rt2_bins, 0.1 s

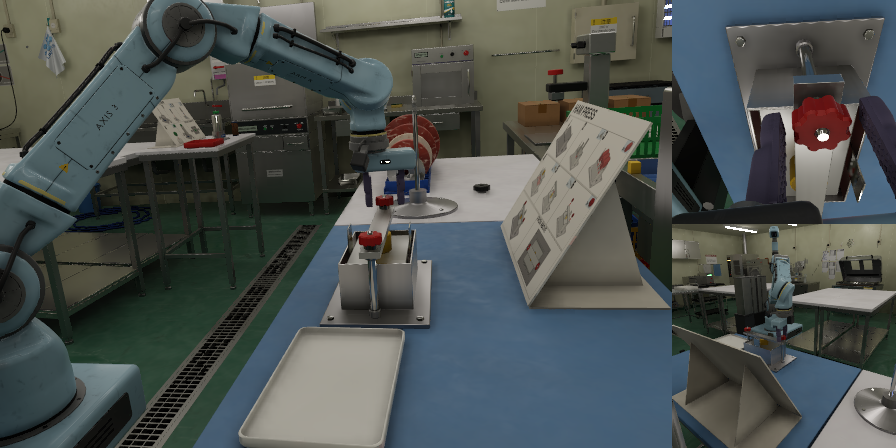R 478 -431 134, 0 0 -100, 16 -99 0, 45. Camera -492 -551 364, 95 19 -27, 17 -98 -8

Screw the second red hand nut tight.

0 125 127 128 128 128 168 97
